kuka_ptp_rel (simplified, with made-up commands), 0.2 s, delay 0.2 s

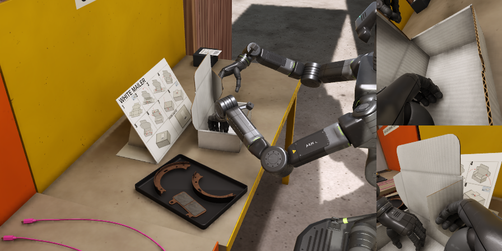R joints 65 27 -31 70 93 -68 3, 621 -97 959, -21 71 -67, 87 45 20, 53, tips 15 12 124, 21 81 125, 3 79 125, -13 82 121, -28 84 109. L joints 62 18 -44 77 58 -74 -17, 600 54 817, 1 0 -100, -58 82 0, 54, tips 15 -12 125, 21 -81 125, 4 -81 125, -12 -82 121, -27 -84 109. Torso joints 213. Base. Camera 93 1512 1810, 35 -78 -52, -92 -39 -5

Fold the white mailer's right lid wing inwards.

R: PTP_REL {A1 -0.16, A2 0.15, A3 0.06, A4 0.44, A5 -0.03, A6 0.04, A7 0.20}
R: GRIP(54.8)
R: SET_middle({middle_x -0.1, middle_y 1.0, middle_z 0.8})
L: PTP_REL {A1 -0.11, A2 0.11, A3 0.01, A4 0.40, A5 -0.08, A6 -0.07, A7 0.20}
L: GRIP(55.5)
